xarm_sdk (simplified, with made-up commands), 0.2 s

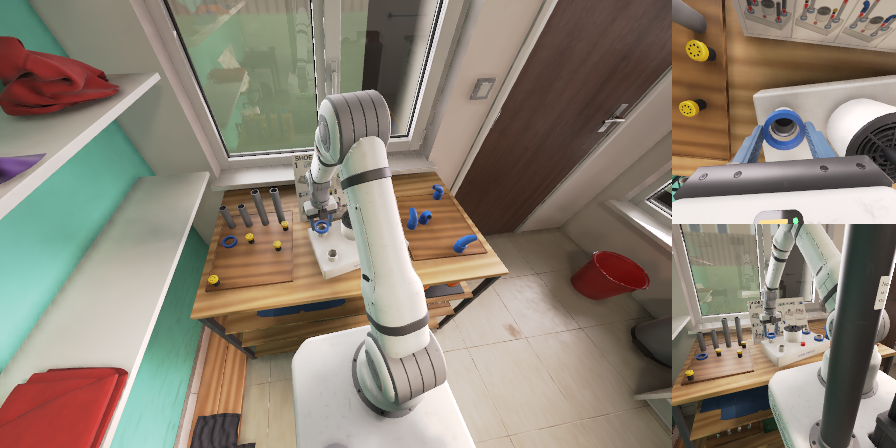R 579 75 122, 1 0 -100, 14 -99 0, 58. Base. Head -12 49. Camera 0 134 790, 65 -13 -75, -20 -98 0
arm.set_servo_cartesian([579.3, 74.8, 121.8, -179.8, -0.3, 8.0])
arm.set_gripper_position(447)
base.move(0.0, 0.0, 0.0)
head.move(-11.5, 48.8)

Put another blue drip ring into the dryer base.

arm.set_servo_cartesian([579.5, 74.8, 115.5, -179.8, -0.3, 8.0])
arm.set_gripper_position(355)
base.move(0.2, 0.0, 0.0)
